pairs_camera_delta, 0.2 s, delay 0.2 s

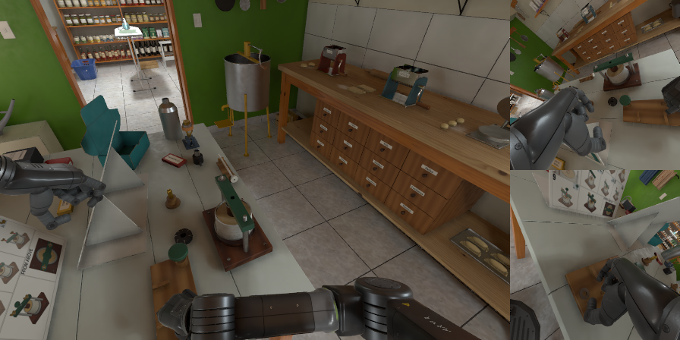R -164 366 531, -1 79 62, -85 -33 41, 21, tips 17 21 106, 17 73 107, 6 43 74, -10 40 66, -22 39 60. L -340 86 461, 0 78 62, -56 52 -65, 18, tips 17 -24 106, 17 -70 108, 6 -44 74, -10 -40 66, -22 -39 59. Base. Camera 666, 0 -79 -62

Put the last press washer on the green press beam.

R: position x=+2 y=+27 z=+22 rotation rx=+0.5 ry=+0.4 rz=-0.4 grip=+1 thumb thumb_x=+0 thumb_y=-1 thumb_z=+0 index index_x=+0 index_y=+0 index_z=+0 middle middle_x=+0 middle_y=+0 middle_z=+0 ring ring_x=+0 ring_y=+0 ring_z=-1 little little_x=+0 little_y=+0 little_z=+0 | L: position x=+0 y=+0 z=+0 middle middle_x=+0 middle_y=+0 middle_z=-1 ring ring_x=+0 ring_y=+0 ring_z=+0 little little_x=+0 little_y=+0 little_z=+0 | base forward=+0 left=+0 turn_left=+0.0
